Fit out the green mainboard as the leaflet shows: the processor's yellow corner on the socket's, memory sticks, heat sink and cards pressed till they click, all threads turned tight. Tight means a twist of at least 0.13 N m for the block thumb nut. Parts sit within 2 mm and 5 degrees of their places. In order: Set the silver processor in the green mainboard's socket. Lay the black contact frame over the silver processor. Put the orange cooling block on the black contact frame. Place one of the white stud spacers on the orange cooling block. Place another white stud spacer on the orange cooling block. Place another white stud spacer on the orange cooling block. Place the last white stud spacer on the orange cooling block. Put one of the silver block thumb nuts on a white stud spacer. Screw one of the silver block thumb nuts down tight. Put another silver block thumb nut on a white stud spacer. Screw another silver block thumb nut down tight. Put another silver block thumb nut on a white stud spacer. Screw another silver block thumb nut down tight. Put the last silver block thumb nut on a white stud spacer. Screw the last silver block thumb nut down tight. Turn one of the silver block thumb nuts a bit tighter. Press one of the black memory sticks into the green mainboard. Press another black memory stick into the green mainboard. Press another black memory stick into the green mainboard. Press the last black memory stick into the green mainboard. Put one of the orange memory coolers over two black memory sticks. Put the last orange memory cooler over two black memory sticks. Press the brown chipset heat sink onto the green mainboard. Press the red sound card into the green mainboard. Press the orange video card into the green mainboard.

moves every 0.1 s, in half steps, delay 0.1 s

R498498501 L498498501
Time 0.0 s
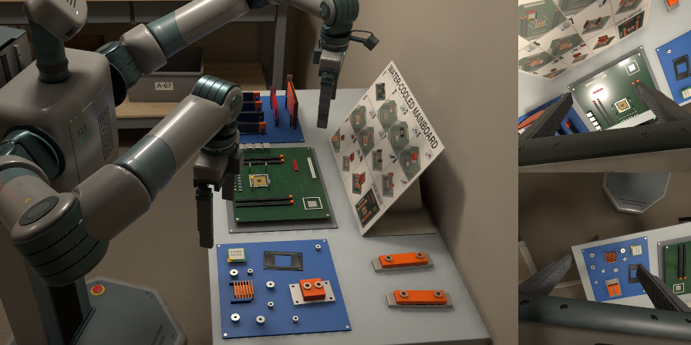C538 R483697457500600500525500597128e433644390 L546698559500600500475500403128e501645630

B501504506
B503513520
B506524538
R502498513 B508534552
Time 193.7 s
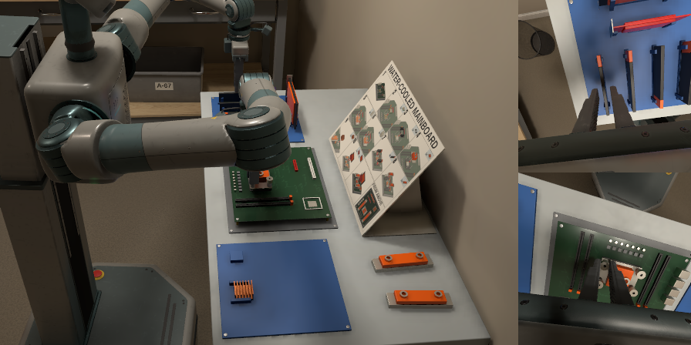C538 R501742545500600500489500599017e501652463 L490741661500600500509500400023e429679721

R498498496500636500500
R498498496500636500500e490468512
R498498496500636500500
R498498496500638500500
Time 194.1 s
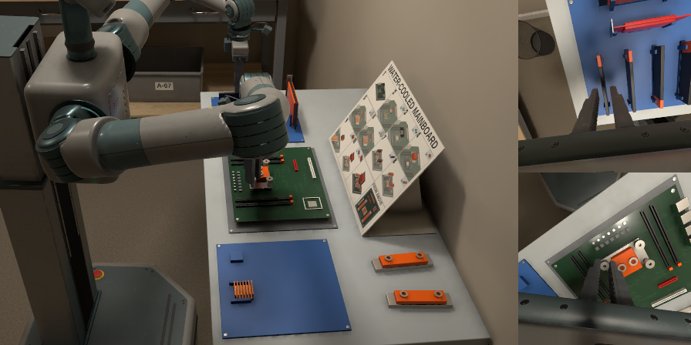C538 R501742545500600500566500575017e499647465 L490742661500600500509500400023e429679721

R498498496499638498500e490466516
R499498498499636498500
R499498498499636498500e488460522
R499498498500636500500
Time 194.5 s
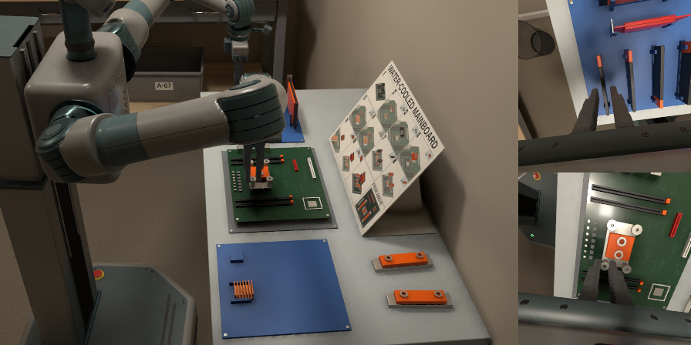C538 R501742545500600500600500502017e497641467 L490741661500600500509500400023e429679721

R498498496500636500500e485460523
R498498496500636500500
R498498496500636500500
R498498496500638500500e480456532
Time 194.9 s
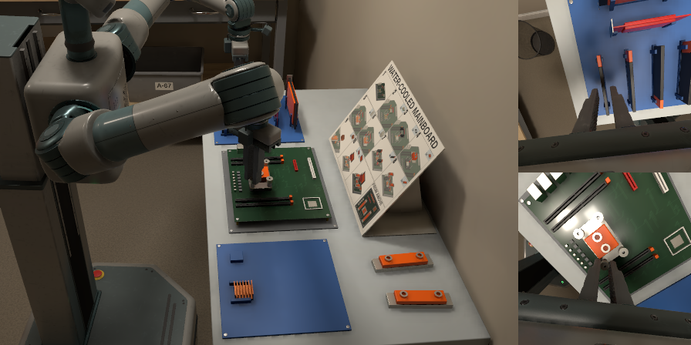C538 R501742545500600500569500428017e495634470 L489742661500600500509500400023e429679721

R498498496500638500500
R499498498497636499500
R499498498498636501500
R499498498498636501500
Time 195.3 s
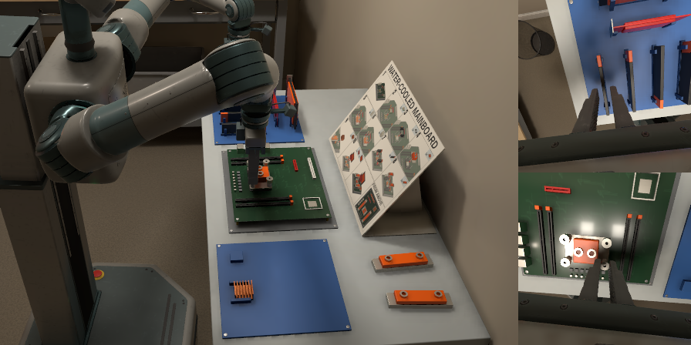C538 R501742545499600500493500400017e491626475 L489741661500600500509500400023e429679721

R498498496499636498500e470448551
R496498497499636498500
R496498497499630498500
R497498499498592501500
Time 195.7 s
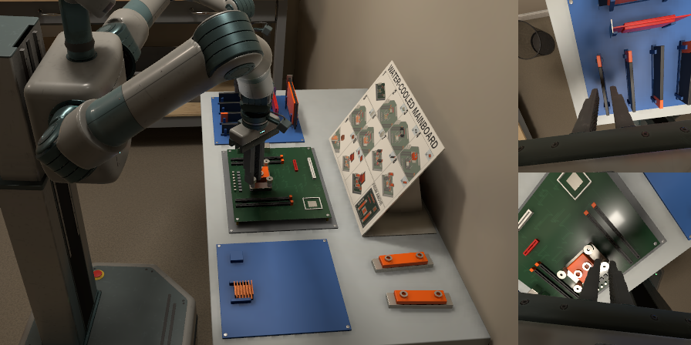C538 R501742545500600501422500438016e486618483 L490741661500600500509500400023e429679721

hold
hold
R499498498500502500500
hold
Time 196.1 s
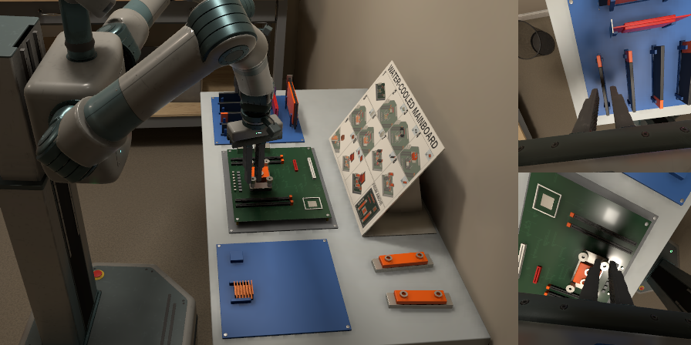C538 R501742545500600500407500464016e483613488 L490741661500600500509500400023e429679721

R499498498500492500510
R497498499500454500505
R496498497500410500500
R498500496502378499500
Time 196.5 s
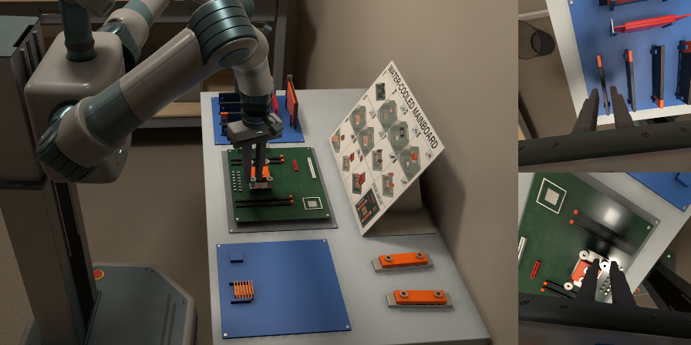C538 R501742545500600500413499450021e484614487 L489741661500600500509500400023e429679721

R498498496502366499500
R499500498500364500500e532552457
R497498499500364500500
R497500499500364500500
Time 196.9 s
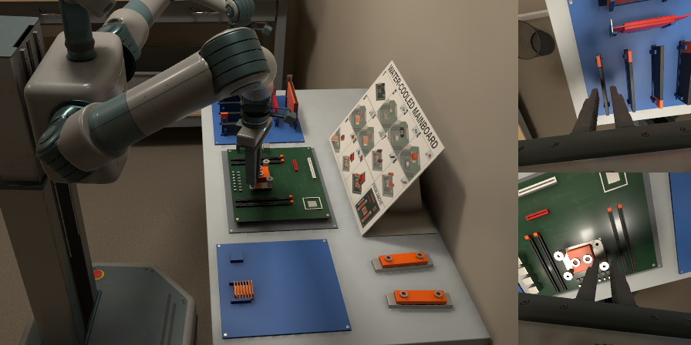C538 R501742545500600500476500403021e489623478 L490741661500600500509500400023e429679721

R499498498500364500500e526550467
R498500496500364500500
R498498496500364500500e520544477
R497500499500364500500
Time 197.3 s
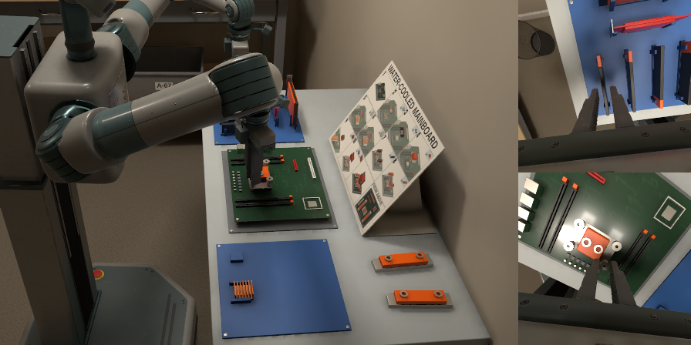C538 R501742545500600499555500416021e494631472 L490741661500600500509500400023e429679721

R497498499500364500500e517540480
R499498498500364500500
R499498498501364502500e515540481
R499500498501364502500
